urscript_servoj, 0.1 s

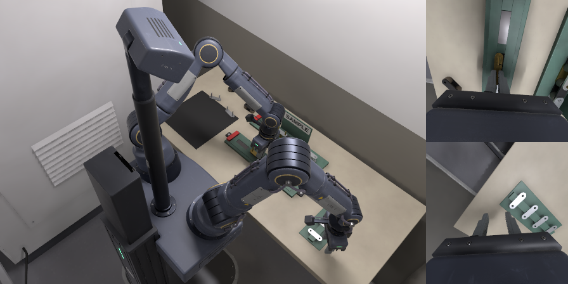R joints 20 10 -30 116 -13 40 4, 273 -466 77, 0 0 -100, 69 73 0, 38. L joints -24 57 19 92 -37 58 -23, 399 -61 37, -9 5 -99, 100 4 -9, 5. Torso joints 533. Base. Camera -344 -578 1225, 43 45 -78, 74 -67 1
servoj([0.3419, 0.1768, -0.5209, 2.0268, -0.2232, 0.7050, 0.0646]) # right
rq_move(168) # right
servoj([-0.4104, 0.9887, 0.3319, 1.6115, -0.6429, 1.0185, -0.4024]) # left
rq_move(244) # left
set_torso([0.533])
set_base([0.000, 0.000, 0.0000])

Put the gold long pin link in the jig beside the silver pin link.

servoj([-0.4096, 1.0042, 0.3257, 1.6078, -0.6500, 1.0048, -0.4011]) # left
rq_move(254) # left
